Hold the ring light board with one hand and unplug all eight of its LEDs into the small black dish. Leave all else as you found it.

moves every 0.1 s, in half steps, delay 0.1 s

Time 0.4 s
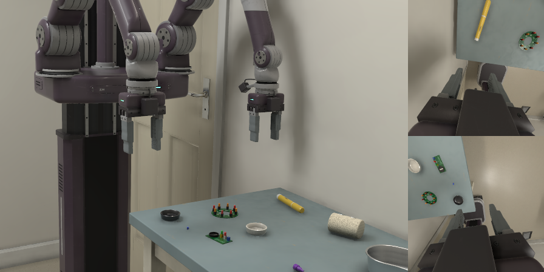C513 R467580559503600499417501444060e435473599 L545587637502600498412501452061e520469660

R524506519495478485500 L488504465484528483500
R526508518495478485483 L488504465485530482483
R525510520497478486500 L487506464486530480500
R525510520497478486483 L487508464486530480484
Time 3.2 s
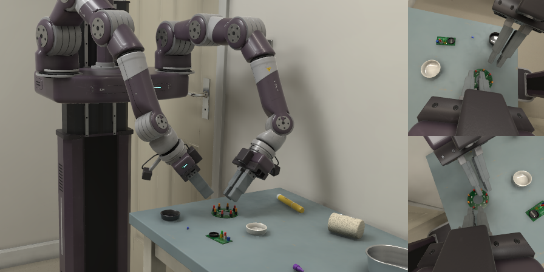C513 R506615590562576519527502404010e441512606 L519615585444575464448502586012e528513636

R505510510499492495500 L493504496498508511500
hold
hold
hold
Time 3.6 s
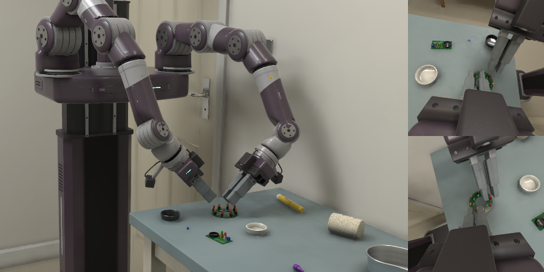C513 R508617591563574522532500405010e442517606 L519616585437571467453500588012e528521636

hold
L497498501
R497496501 L496496502
hold
hold
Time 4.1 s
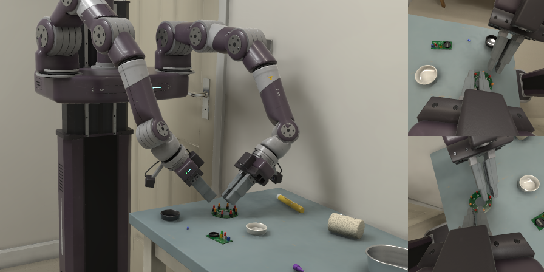C513 R508617591563574522532500405010e442517606 L518616585438571467453500588012e528521636

L498500499
R501500503 L500508493
R504502505 L499516490499500497500
R510504506 L500520493
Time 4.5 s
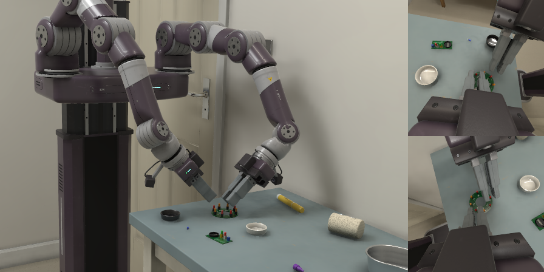C513 R508617591563574522532500405010e442517606 L518617584438571467453500588012e528522636

R512506507 L498522499
R511508509 L499520502
R511506509 L499518502
R509504508499500497500 L500512500
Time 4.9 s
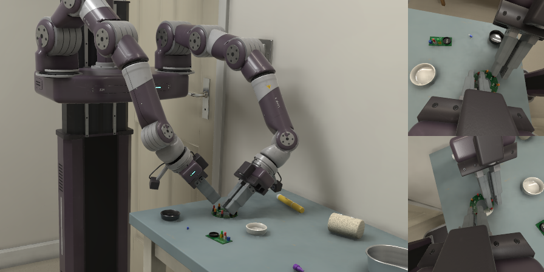C513 R511619593563574522532500405010e443519607 L519622583438571466453501588012e528527636

R506502506 L497508501
L497502501
hold
L498500503500500500488
